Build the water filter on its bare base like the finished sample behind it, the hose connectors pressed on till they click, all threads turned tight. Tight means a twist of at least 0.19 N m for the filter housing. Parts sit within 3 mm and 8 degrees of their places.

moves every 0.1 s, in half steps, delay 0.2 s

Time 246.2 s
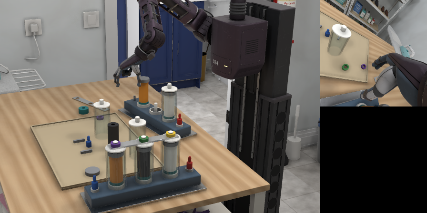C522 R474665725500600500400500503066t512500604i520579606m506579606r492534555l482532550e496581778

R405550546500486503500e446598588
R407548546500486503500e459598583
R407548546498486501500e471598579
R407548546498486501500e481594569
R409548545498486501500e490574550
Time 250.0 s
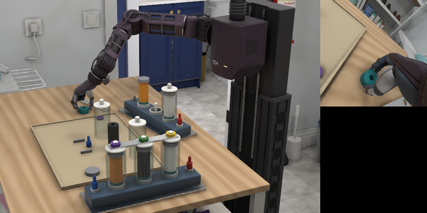C522 R430698745500600500402500481036t512513605i520561606m505561605r492534555l482532550e478624806

Rt501511498i499495499m500494498
R508488497503498500500r500500498l501500498
R516468495r500500498
R536446488500496500500t500511498r500500498l500500498e505466514
R561434482500494500500e506460515
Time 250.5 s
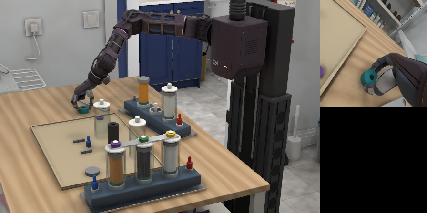C522 R430697745500600501402500480033t513515604i520561605m505561605r492534552l483533547e478624806

R583428474500492500500m500494499r500500498l500500498e509456518
R593428471500490500500t500513498r500500498e508458511
R596428468500490500500t500514498i500494499m500493498r500500498l500501498e509458506
R598426467502490499500t501515498i499493499m500492498e509456498
R598426467502490499500t501515497r499501499e508458491
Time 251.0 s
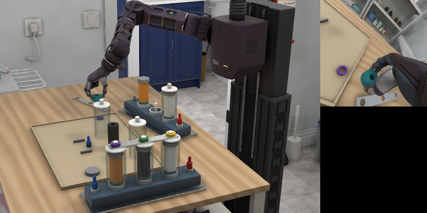C522 R446681740499600500403499474033t513515604i520561605m505561605r492533549l483533545e480615810

R598426467500490497500l500501499e511450484
R599428469499488498500e519432476
R599426469500488500500e529414466
R602434466502488499500m500491497r500501499l500501500e535410459
R607448466502490499500e542412449
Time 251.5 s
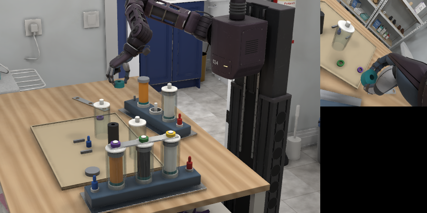C522 R469663733500600500406500466033t513516604i520561605m505561606r491534548l482534543e482603807

R607480466502490499500e535436439
R601522468500490500500e521466427
R589560472500490497500e514486412
R572584476500492497500e505508406
R552586483500494500500e496528418
